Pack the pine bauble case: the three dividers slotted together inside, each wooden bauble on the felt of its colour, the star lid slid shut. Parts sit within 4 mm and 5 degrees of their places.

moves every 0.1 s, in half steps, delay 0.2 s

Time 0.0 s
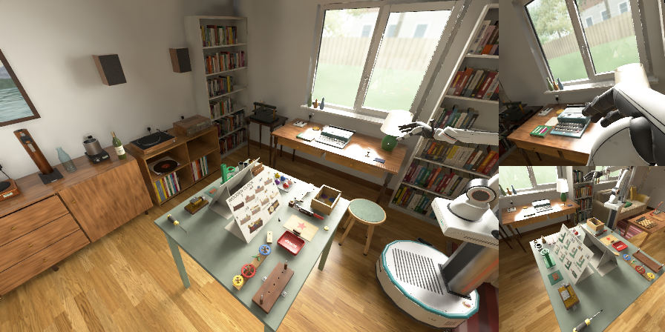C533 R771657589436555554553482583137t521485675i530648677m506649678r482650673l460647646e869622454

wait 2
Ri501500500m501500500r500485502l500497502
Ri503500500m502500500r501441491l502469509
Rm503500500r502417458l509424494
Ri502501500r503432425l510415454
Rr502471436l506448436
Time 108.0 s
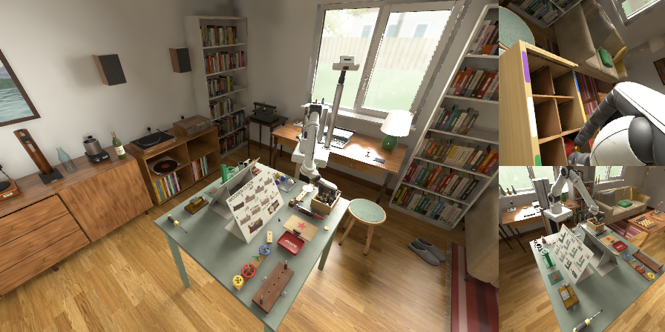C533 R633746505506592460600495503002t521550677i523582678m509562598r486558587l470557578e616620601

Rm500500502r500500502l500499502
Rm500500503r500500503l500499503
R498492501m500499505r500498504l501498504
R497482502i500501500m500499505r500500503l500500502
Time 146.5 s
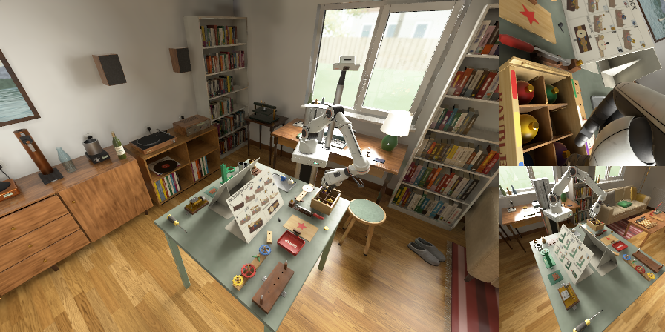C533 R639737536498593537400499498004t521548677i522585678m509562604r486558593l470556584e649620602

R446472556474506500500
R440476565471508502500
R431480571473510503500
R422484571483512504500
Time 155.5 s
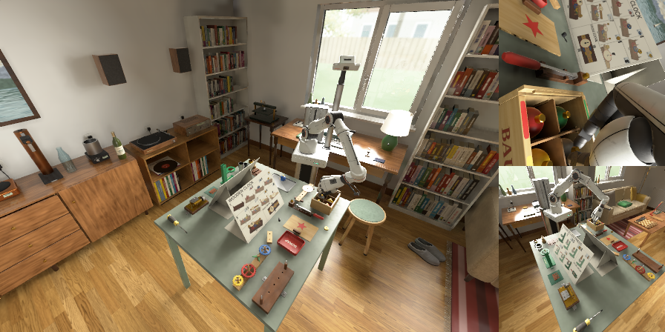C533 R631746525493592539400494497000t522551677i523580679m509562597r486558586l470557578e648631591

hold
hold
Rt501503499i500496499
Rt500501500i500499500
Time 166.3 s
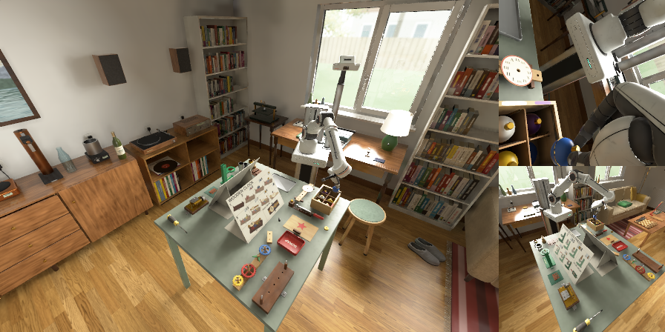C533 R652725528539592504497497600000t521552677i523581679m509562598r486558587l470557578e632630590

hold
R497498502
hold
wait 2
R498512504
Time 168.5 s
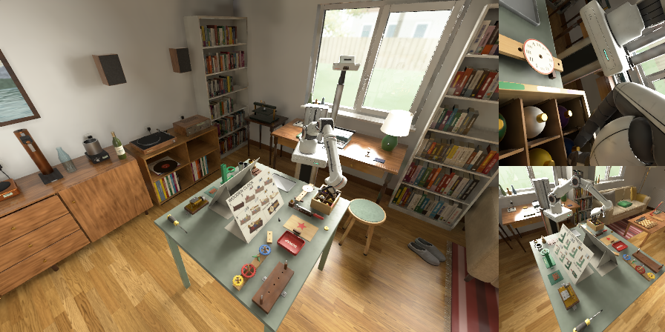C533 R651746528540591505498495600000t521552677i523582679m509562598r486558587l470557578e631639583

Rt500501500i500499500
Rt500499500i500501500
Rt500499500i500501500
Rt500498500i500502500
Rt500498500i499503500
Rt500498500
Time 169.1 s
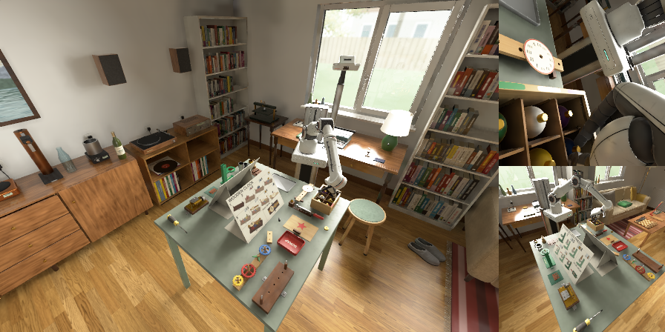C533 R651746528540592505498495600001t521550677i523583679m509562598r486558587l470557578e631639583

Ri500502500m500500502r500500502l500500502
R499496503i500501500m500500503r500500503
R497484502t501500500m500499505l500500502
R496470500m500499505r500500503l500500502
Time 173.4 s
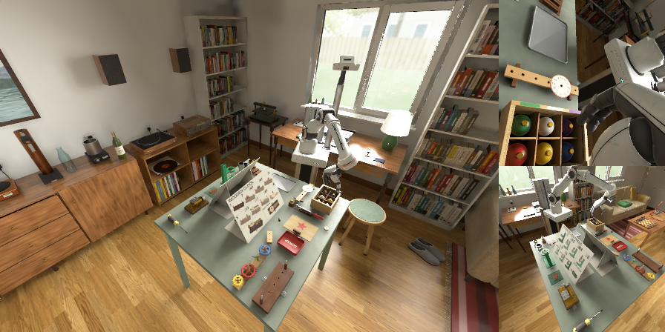C533 R638719515522597488465520592079t521520676i534620678m509619678r486558594l470556584e635625595

R458500465472464527500t500508500i500488500m500488500
R458502465475460528500t500508500i500488500m500488500
R460506464480458527500t500508500i500488500m500489500
R456506462484458527500t500509500i500488500m500488500
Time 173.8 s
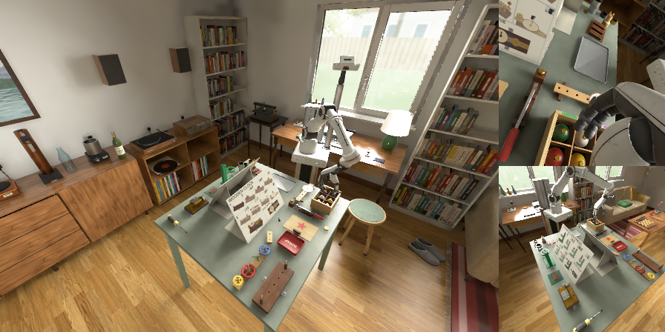C533 R627720504508596472433526570049t521532676i534602678m509601678r486558594l470556584e638619600

R455508463490456525500t500509500i500489500m500490500
R453510461494454523500t500508500i500495500m500495500
R453512461495454522500t500503500i500497500m500498500
R452512462495452522500t500499500
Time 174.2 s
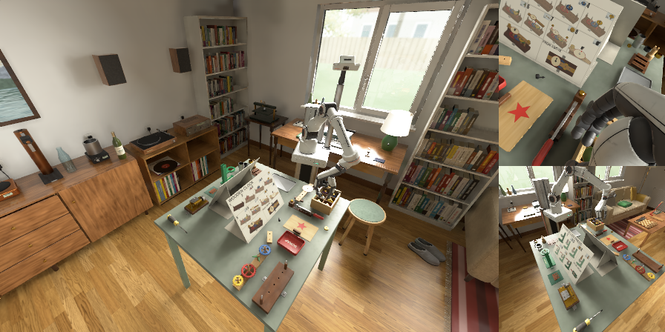C533 R618722496502594467413518545029t521541677i534591678m509591678r486558594l470556584e638618602

R452512462497454521500t500503499i500496499m500497499r499500498l500500499
R452514462498454523500t500502500i500499500m500499500r499500500l500500501
R452518462500452522500t500503500i500499500r500500499l500500501
R452518462505452518500t501506498i499498499m500498499r500500497l501500498
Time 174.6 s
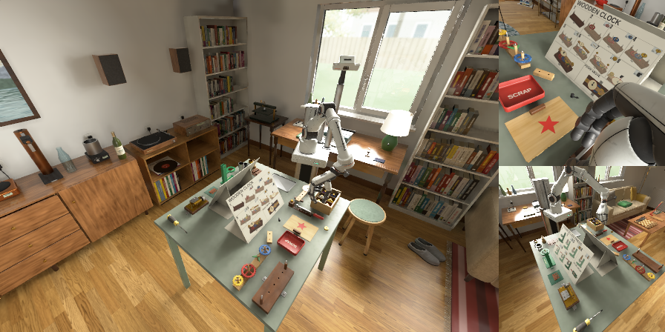C533 R608725486499594467401503511024t521543676i534588678m509589677r486557593l470556584e636618601

R448516460510454515500t500499500i500501500m500501500r500499500l501500500
R445518459513452513500t500498501r500500501
R447520458517454508500r500500502
R447520458520456506500
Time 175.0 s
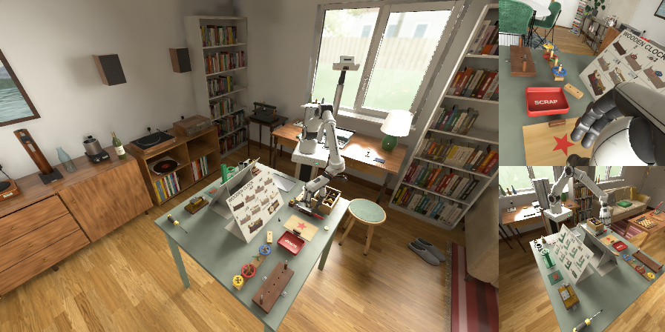C533 R597729477499596474404492474024t522544676i534589678m509589677r486557593l470556584e630621598

R449520461519460504500
R454518465517466501500
R455518467514470500500
R458518468513472499500
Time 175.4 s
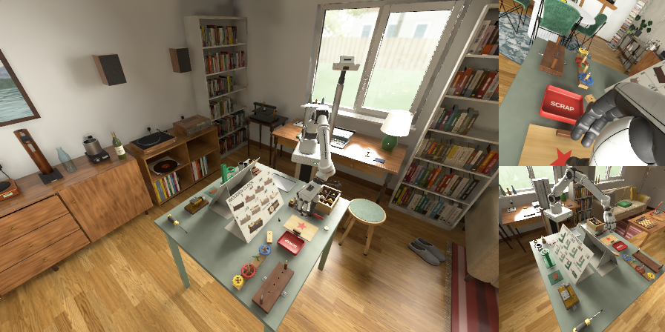C533 R587733469502599490416496445025t521543677i534590678m509590677r486557594l470556585e623628592

R460518471511476498500
R461518473509480499500
R466518477506484498500
R471520481504486500500
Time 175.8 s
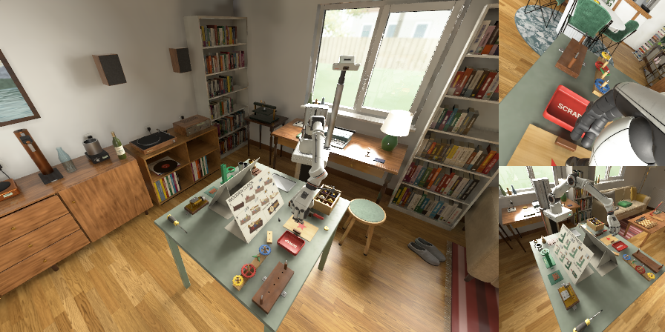C533 R578738462503600502429503429025t521543677i534590678m509590677r486557594l470556585e617639585

R473518484503488501500
R479518490500492500500
R490510495
hold
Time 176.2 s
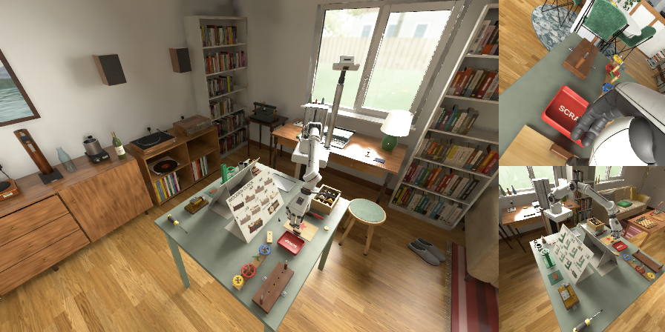C533 R573742459503600505435505424025t521543677i534590678m509590677r486557594l470556585e613647581

hold
hold
R500516500
R502534499497500499500
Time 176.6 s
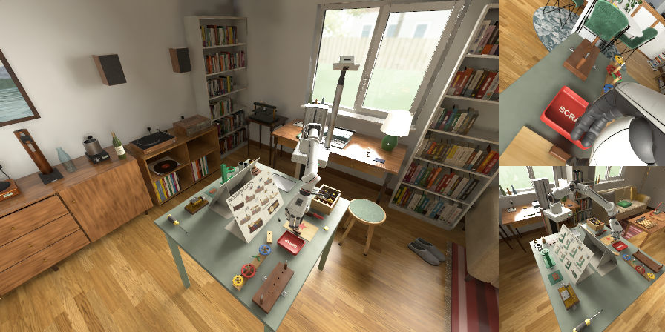C533 R573742458503600504435505424025t521543677i534590678m509590677r486557594l470556585e612647581

R502542499
R500536500
R501530502
R500526504
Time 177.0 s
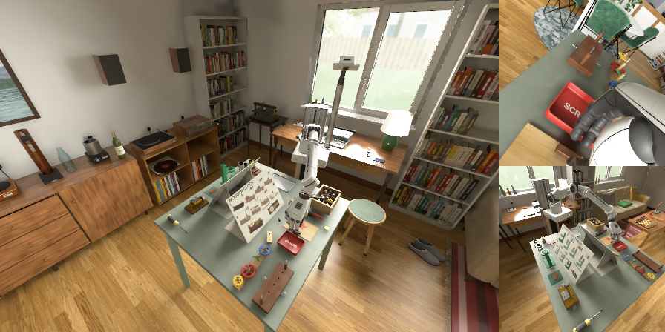C533 R573750457503600503435504424025t521543677i534590678m509590677r486557594l470556585e612651579

R499518503
R499520503m500502502
Rt500504500i500498500m500502502
Rt500506500i500495500m500500503
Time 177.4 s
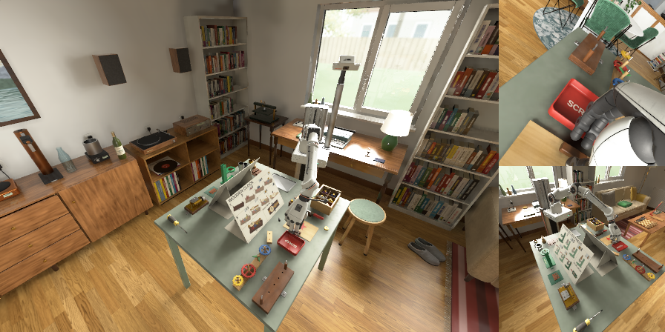C533 R573753457502600502435503424023t521543677i534590678m509585675r486557594l470556585e612653579

R500516507502500496500t500506500m500500503
Rt500505500i500495500m500500503
Rt500500499i500495500m500499502
Ri500495500m500502501
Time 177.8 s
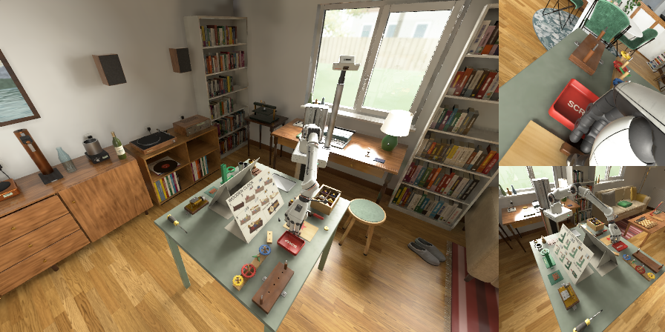C533 R573754457502600501435502424012t522549677i534584678m509580676r486557594l470556585e612653579

Rt500499500i500495500m500503501
Ri500495500
Ri500494500
R501514509t500504499i499499499m500502501
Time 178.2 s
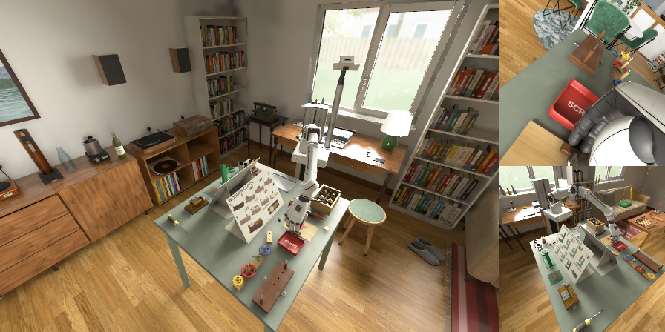C533 R573754457502600501435502424010t522548677i534578679m508580676r486557594l470556585e612653579

Rt500507498i499499499m500500501r500500497l500500497
Rr500500496l500500496
Rt501507498i499496499m500499500r500500496
Rr500500496l501501497
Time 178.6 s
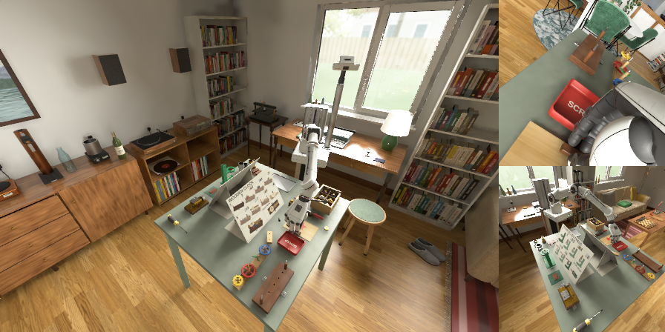C533 R573754457503600501435502424008t521550676i534579678m508580677r486557591l470556582e612653579

Rt501505499r500501496l501501497
hold
Rr500502498l500501498
hold
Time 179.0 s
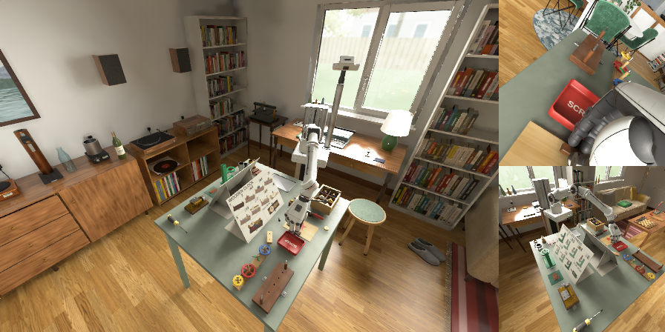C533 R573754457503600501435503424007t521550676i533578678m509579676r486558586l470557577e612653579

R502506506
R503500508
R505498511m500498500r499500499
R508500516
R511500517
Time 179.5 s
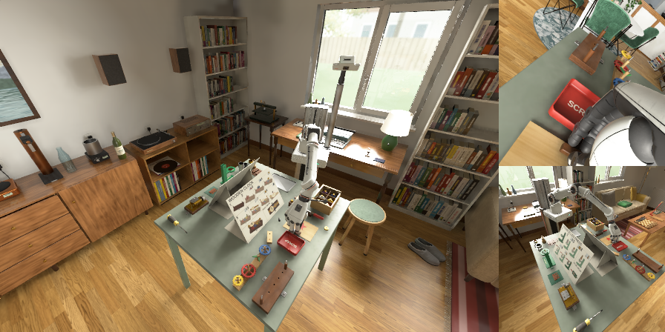C533 R574753458503600502435504424006t522551676i533578679m509579677r486559585l470558577e612652579

R511500517
R509500513
R507500510t500503499
Rt500501500i500499500m500499500
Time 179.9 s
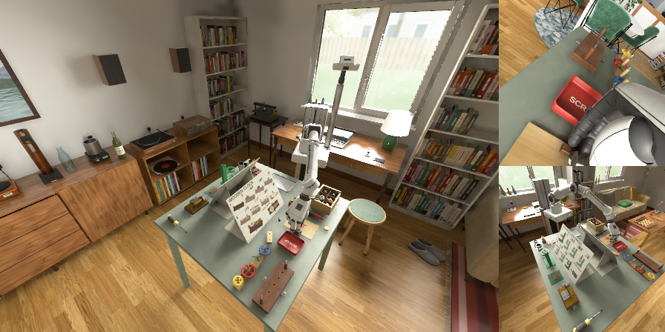C533 R575753460504600502435504424005t522552676i533578678m509579677r486559585l469558577e613648580

Rt500499500i500501500m500501500
R500502504t500498500i500502500m500502500
Rt500497500i500503500m500503500
Rt500496500i500503500m500503500
Rt500494500i500506500m500505500r500500501l500500501
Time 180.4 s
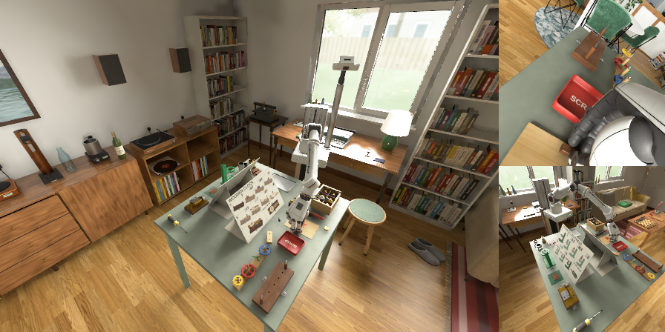C533 R576753460504600502435504424008t522551676i533579678m509580677r486559585l469558577e613648581

Ri500508500m500506501r500498504l501498503
Rt500498501i500506500m500504501r500499507l501498504
Ri500502500r500499506l501499505
Rr500500503l500500502
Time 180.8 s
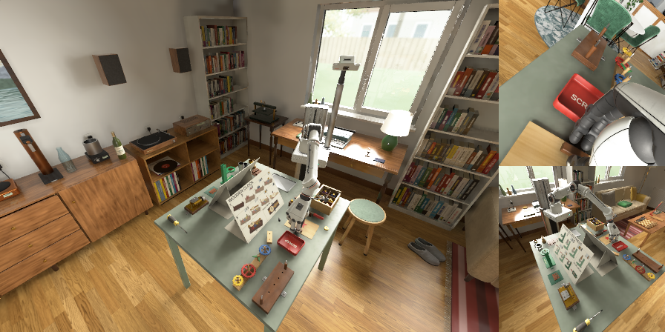C533 R576754461504600503435504424020t521545676i533587678m509587678r486557588l470556579e613648581

Rr500500502l500500503
hold
hold
R499502503500498500500r500500501
R500506504500496500500
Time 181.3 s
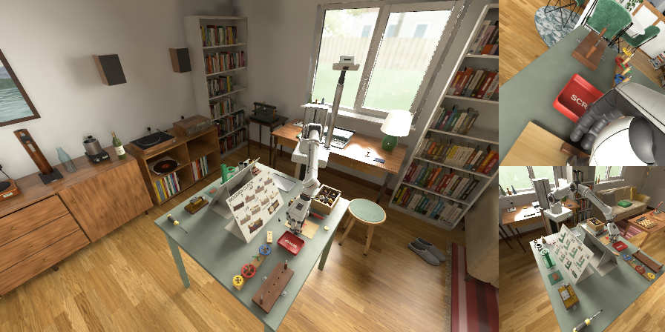C533 R576754461504600503435504424021t521545677i533587678m509587678r486557593l469556584e613648581

R499508506500496500500
R498506504500496500500
R499502503
hold
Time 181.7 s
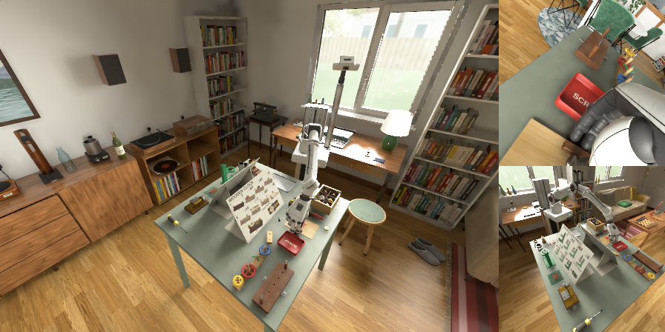C533 R576755461504600503437505422021t521545677i533587678m509587678r486557594l469556585e613648580

hold
Rt500506500i500494500m500495500
hold
Rt500506500i500494500m500495500
Rt500506500i500494500m500500499
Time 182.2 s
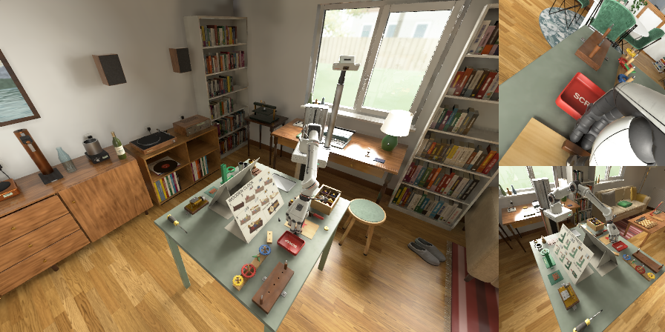C533 R576755461504600503437505422013t521549677i533582679m509584678r486557594l469556585e613648581

Rt500504499i500498499m500498499
Rt501507497i499497498m500496498r500500498l501500498
Rt501511496i499495497m500495498r500500496l501501496
Rr500500496
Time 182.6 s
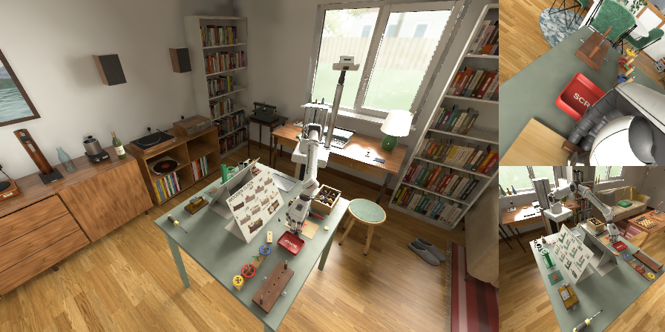C533 R576755461504600503437505422011t521550677i534581678m509582677r486557593l470556583e613648581

Rt501511497r500500496l501501496
Rr500500496l501501497
Rr500501496l501501497
Rr500501496l500501497
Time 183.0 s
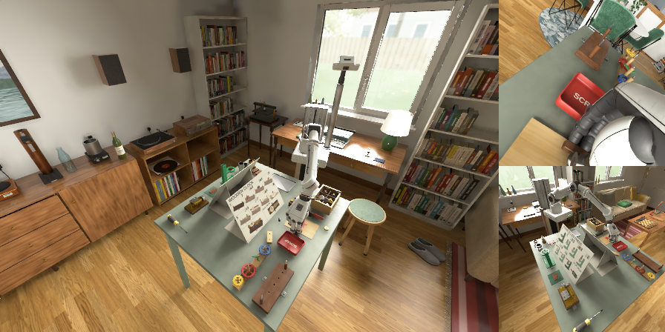C533 R576755461504600503437505422010t521550677i534581678m509582677r486557587l470557578e613648580

hold
R499494503r500501496l500501497
R499484503
R499470503r499501497l500501497
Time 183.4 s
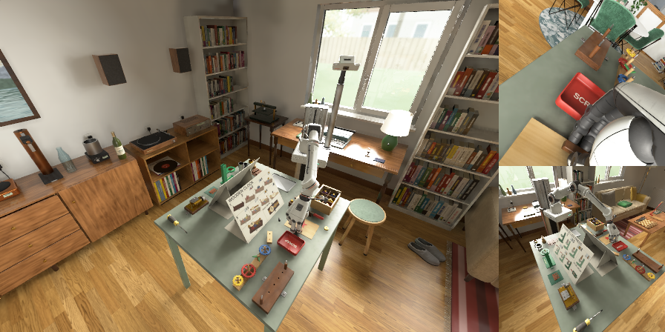C533 R576755461504600503437505422010t521550677i534581678m509582677r486558583l469558575e613648581

R500458504
R501448509500496500500r499502498
R503438515497488499500
R506434525494482502500
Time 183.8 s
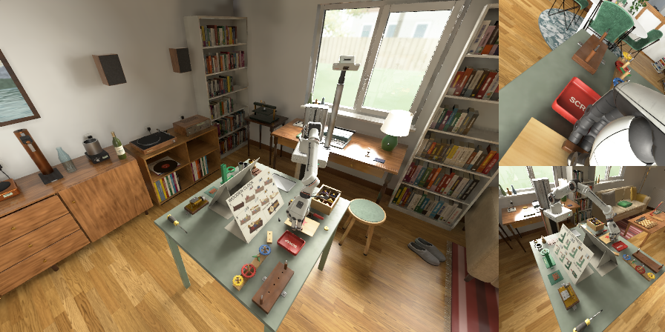C533 R576746462503600503439504421010t521550677i534581678m509582677r485560580l469559573e613644583

R510432534492478503500
R514434543493472504500
R518438550493468504500
R521448551494468502500
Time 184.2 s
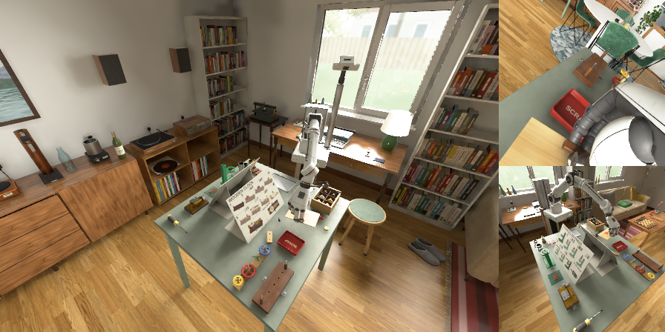C533 R579732469500600497455497411010t521550677i534581678m509582677r485560580l469559572e614629593

R521458548496470500500
R521468544497474502500
R520474539498476501500
R521478536501474502500
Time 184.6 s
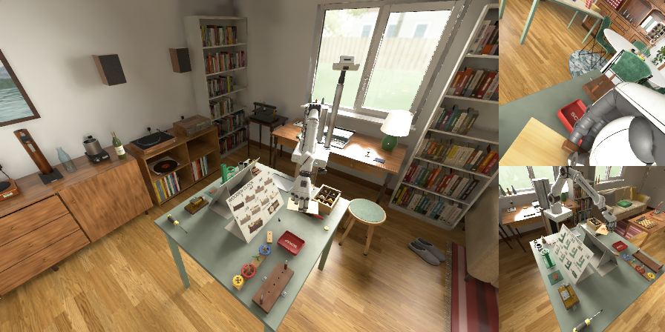C533 R583724478498600493473492404010t521550677i534581678m509582677r485560580l469559572e615617605

R522478538503472501500
R527478542503472501500
R531478544501470502500
R534482545503466501500
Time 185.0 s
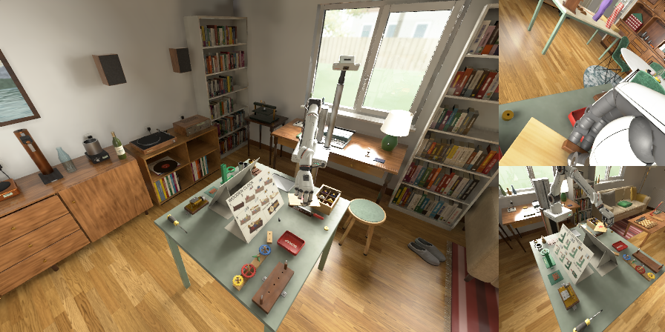C533 R588719486496600492493492401010t521550677i534581678m509582677r485560580l469559572e616612612

R536484545503464501500
R539488546503464501500
R542490547504464500500
R544492546506464498500
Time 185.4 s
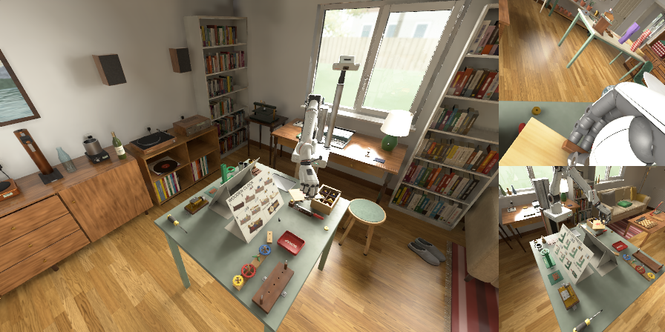C533 R596716495495600492519493402010t521550677i534581678m509582677r485560580l469559572e618608619

R547496543507466500500
R551500543507464500500
R556504542510464501500
R557508540512466500500
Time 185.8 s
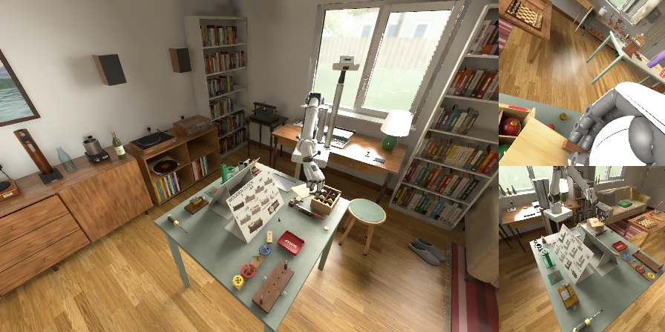C533 R607716506495600495547498412010t521550677i534581678m509582677r485560580l469559572e619605623

R562516536513468499500
R560522530511470498500
R558530524509472499500
R548534519509478499500
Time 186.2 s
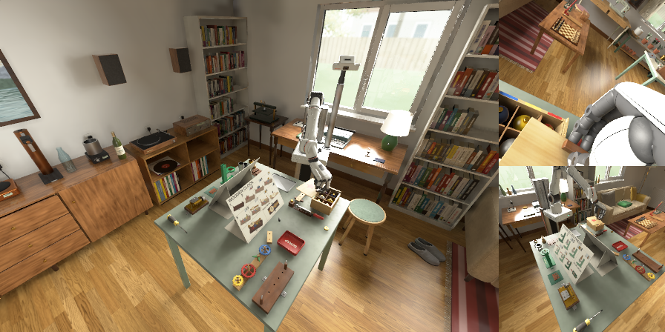C533 R619719512495600500565504424010t521550677i534581678m509582677r485560580l469559572e621606622

R538536511506484498500
R523534506504488500500
R513530506503492498500
R505518504502496499500
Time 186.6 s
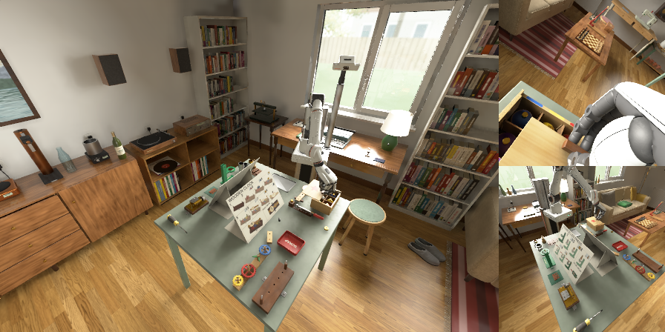C533 R627727515494600504574507434010t521550677i534581678m509582677r485560580l469559572e622608617

hold
R499498503
R499498503
hold
R506498498
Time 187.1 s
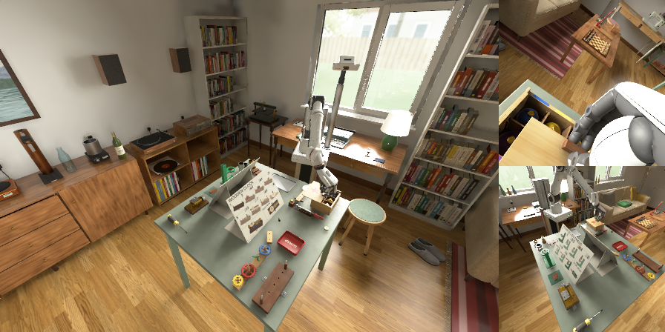C533 R628730515494600505576508435010t521550677i534581678m509582677r485560580l469559572e622609615

R519498493
R532498487
R540498481501500497500
R550498477
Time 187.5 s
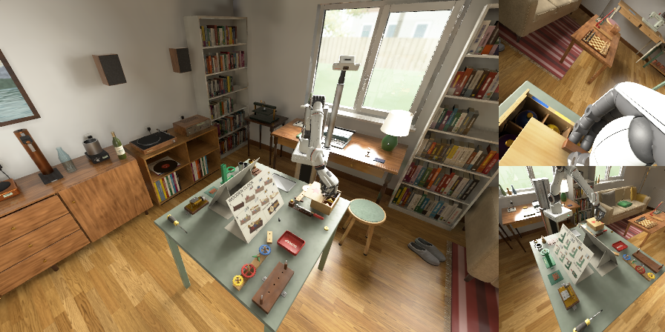C533 R631730514494600505576508435010t521550677i534581678m509582677r485560580l469559572e623610614

R558498472
R565498468502500499500
R573500465
R571500466501502497500
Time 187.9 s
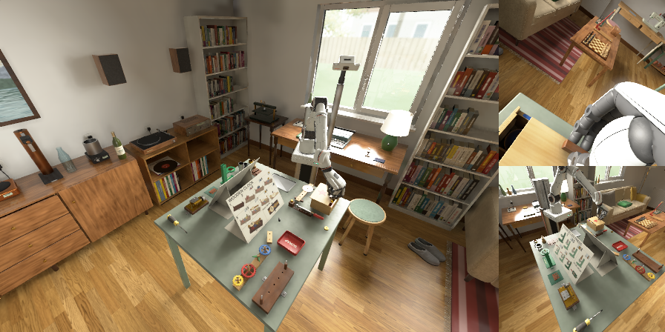C533 R643730508495600506576507435010t521550677i534581678m509582677r485560580l469559572e627612609

R566500469500502496500
R556500473
R550502475501500497500
R543502477501502497500
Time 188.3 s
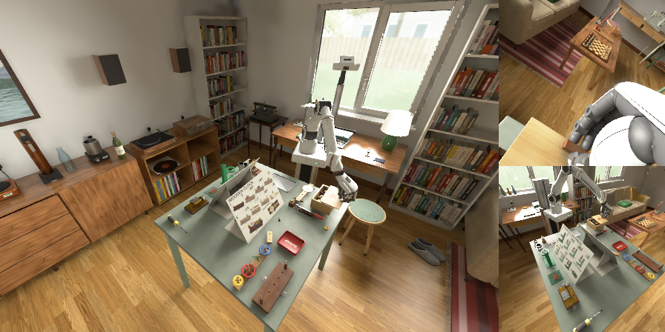C533 R658731500497600508575508435010t521550677i534581678m509582677r485560580l469559572e632617603

R536502482500502496500t502511497r500501499
R529502486500500496500
R522504490
R514508496
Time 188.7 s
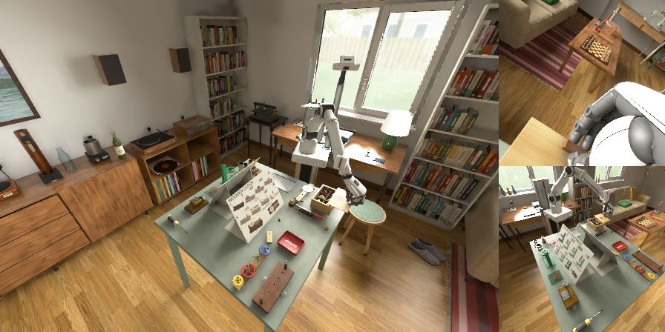C533 R667732495499600509575507434010t521551677i534581678m509582677r486560580l469559572e635620599

R504512500501502497500
R496512500
R492506498501500497500
R493500497
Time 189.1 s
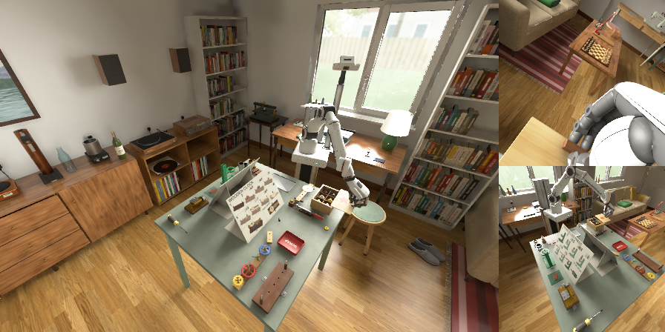C533 R670735494500599510575507434010t522551677i534581678m509582677r486561579l469559572e635622597

R493500497
R497502499496500500500
R499504503492500503500
R502506506491500504500
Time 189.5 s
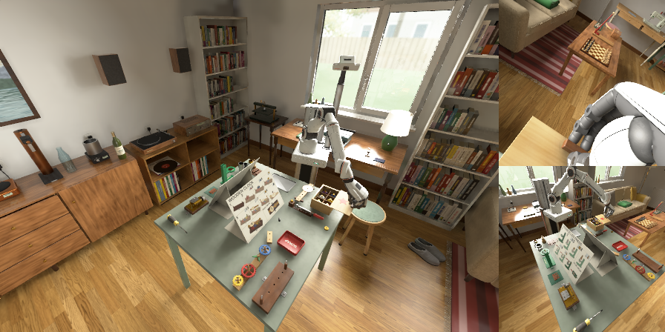C533 R669736492501599510575506434010t522551677i534582678m509582677r486561579l469559572e635623596

R502506506489500502500
R500504507488500500500
R500502507488500500500
R498502508490500499500
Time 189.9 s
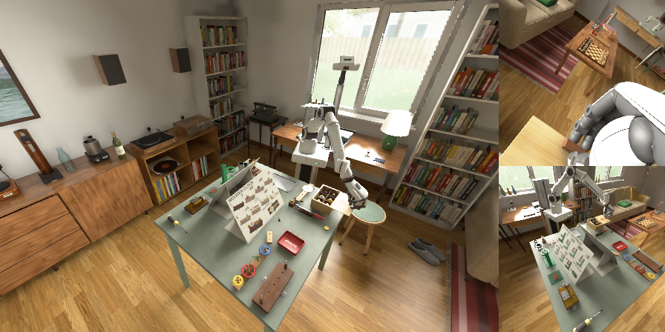C533 R669738493500600502575501434010t522551677i534582678m509582677r486561579l469559572e635621599

R497500507492500498500
R495500508494500499500
R495500508
R495498510
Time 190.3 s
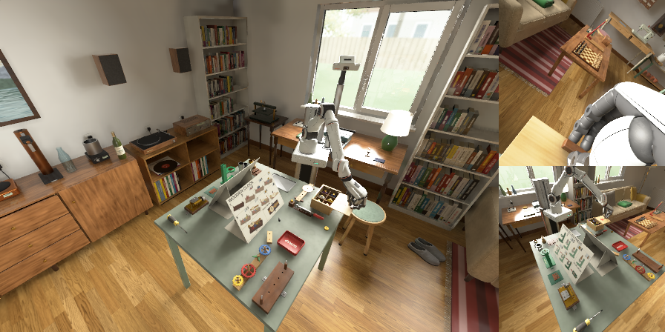C533 R669738493500600496575497434010t522551677i534582678m509582677r486561579l469559572e635619601

R493498512
R491498513500500500500
R491498513502500503500
R492498510503500505500
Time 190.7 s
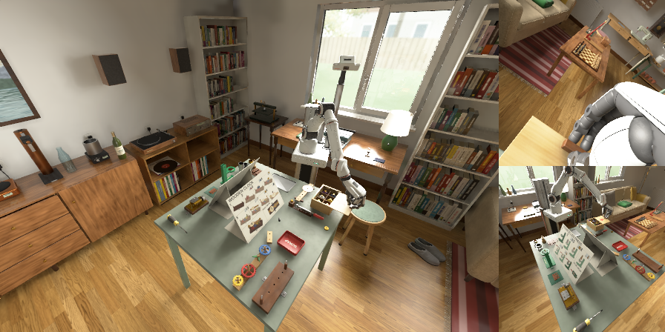C533 R668738495500600496575497434010t522551677i534582678m509583678r486561579l469559572e635618602

R495500508
R496498505501500502500
R498498504
hold
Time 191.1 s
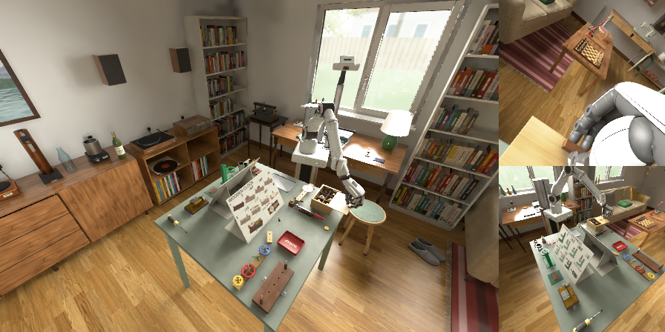C533 R666739496497600497575500433010t522551677i534582678m509583677r486561579l469559572e635617602

hold
hold
R495496508499498498500t500509497
R491494513499496498500t500508497i499495499m500497499
R485494514499496498500t500507498i499496499
